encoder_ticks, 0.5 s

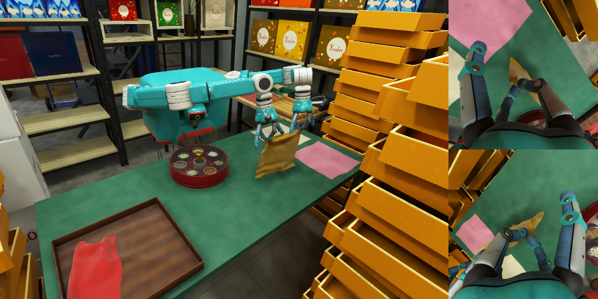R joints 112 15 -73 56 -90 87 59, 555 67 207, 30 7 -95, -95 -10 -30, 0, tips 0 3 120, 76 0 122, 0 15 119, -83 0 119. L joints 95 63 -67 90 -88 92 50, 557 266 203, 24 1 -97, 97 3 24, 0, tips 0 -3 120, 75 0 122, 0 -14 120, -75 0 122. Torso joints 321. Base. Camera 1097 -560 648, -68 52 -52, 59 81 4
3324,2214,1223,2688,1020,3033,2722,0,0,3,120,76,0,122,0,15,119,-83,0,119,3133,2763,1288,3074,1045,3098,2621,0,0,-3,120,75,0,122,0,-14,120,-75,0,122,321,0,0,2048

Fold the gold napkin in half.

3298,2209,1217,2740,1043,3058,2753,0,0,22,102,75,0,122,0,-14,99,-84,0,118,3093,2794,1287,3154,1063,3089,2662,0,0,-23,102,76,0,122,0,17,97,-75,0,122,321,0,0,2048
